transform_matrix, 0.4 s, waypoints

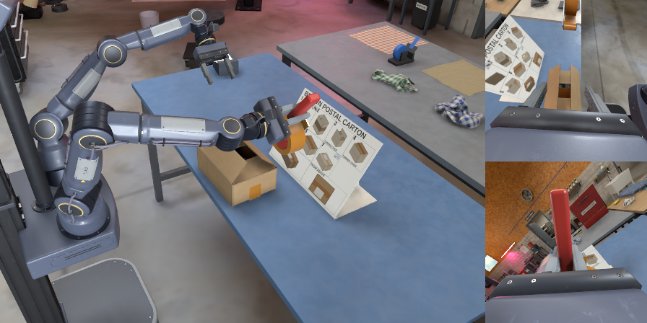R 635 -461 466, 100 1 0, 0 -79 -62, 22. L 619 -26 373, 0 -77 -64, -100 0 0, 75. Base. Camera -16 -1264 1083, 40 68 -61, 87 -50 1
right matrix: 0.006 0.002 1.000 0.635 -0.618 -0.786 0.006 -0.461 0.786 -0.618 -0.004 0.466; gripper: 0.022
left matrix: -0.001 -1.000 -0.002 0.619 -0.641 0.002 -0.768 -0.026 0.768 0.001 -0.641 0.373; gripper: 0.075
base: 0.000 0.000 0.000

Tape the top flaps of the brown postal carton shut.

right matrix: 0.005 0.002 1.000 0.635 -0.621 -0.784 0.005 -0.461 0.784 -0.621 -0.002 0.467; gripper: 0.000
left matrix: -0.001 -1.000 -0.002 0.619 -0.641 0.002 -0.768 -0.026 0.768 0.001 -0.641 0.277
